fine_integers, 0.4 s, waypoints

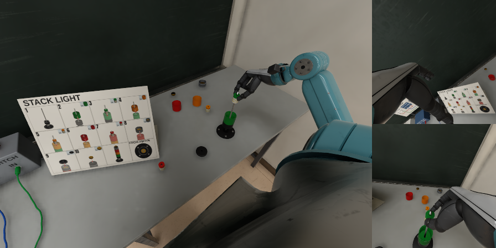R 367 -489 224, 25 43 -87, 87 -49 0, 10, tips 15 29 124, 15 63 125, 6 45 64. L 398 -68 701, 12 0 -99, -99 0 -12, 96, tips 15 12 123, 21 -106 124, 4 -106 125. Base. Camera 123 -48 580, 52 -41 -75, -61 -79 0
36715,-48908,22429,-24251,-14186,-6466,1006,1540,2873,12422,1543,6280,12544,649,4478,6438,39768,-6772,70061,-21613,21615,-1270,9600,1519,1197,12310,2119,-10567,12424,408,-10621,12529,0,0,0

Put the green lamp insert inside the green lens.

36730,-48928,14792,-24272,-14182,-6477,0,1663,3573,12305,1636,5698,12395,646,4479,6427,39772,-6769,70060,-21614,21614,-1271,9600,1519,1197,12310,2119,-10567,12424,408,-10621,12529,0,0,0
